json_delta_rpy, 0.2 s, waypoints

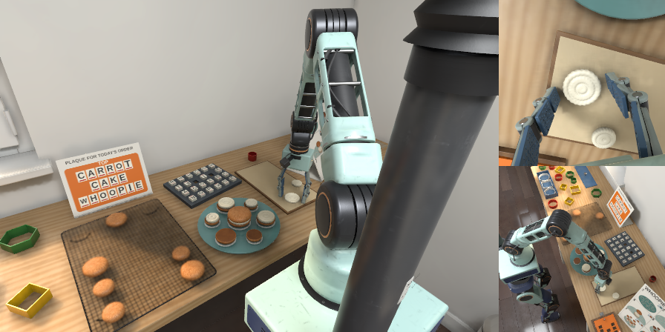R 432 -293 29, 1 0 -100, 87 50 1, 74. Base. Camera -157 360 647, 69 -53 -50, -59 -80 3

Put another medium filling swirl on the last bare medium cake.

{"arm": {"position": {"x": -0.1, "y": 0.0, "z": 0.2}, "grip": 0.38}, "base": {"forward": 0.0, "left": -0.1, "turn_left": 0.0}}
